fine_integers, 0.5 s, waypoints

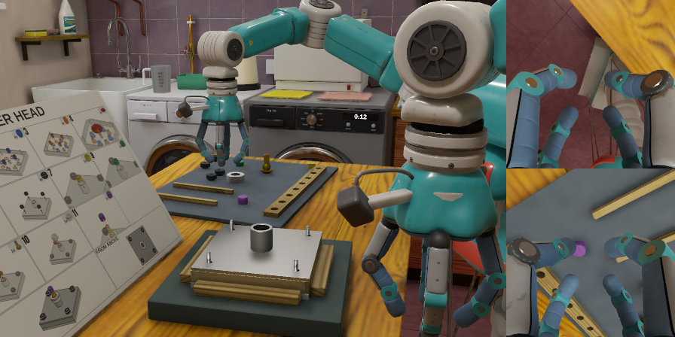R 447 -373 112, 1 1 -100, -30 -95 -1, 38, tips 0 -26 123, 25 0 123, 0 26 123, -25 0 123. L 379 301 146, 1 0 -100, 88 -47 0, 38, tips 0 25 123, 25 0 123, 0 -26 123, -25 0 123. Base. Camera 606 666 383, -20 -94 -27, -98 21 -1
44689,-37325,11161,-30986,4768,-67,3804,0,-2590,12310,2514,0,12278,0,2554,12316,-2524,0,12320,37867,30142,14554,26893,16176,64,3770,0,2521,12277,2528,0,12331,0,-2589,12335,-2525,0,12332,0,0,0

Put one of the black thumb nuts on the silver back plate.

44758,-53570,9428,-31275,-2207,-102,3796,0,-2618,12253,2548,0,12288,0,2526,12269,-2587,0,12272,37872,30158,14581,26888,16177,71,3802,0,2531,12276,2618,0,12313,0,-2615,12315,-2616,0,12314,0,0,-1
